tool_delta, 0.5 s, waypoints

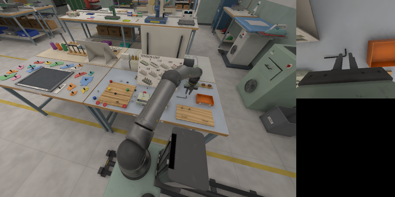R 365 684 640, 0 100 0, 97 0 -23, 19. Base. Camera 736, 0 77 64, 100 0 0

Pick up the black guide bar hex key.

R501500541500500500500
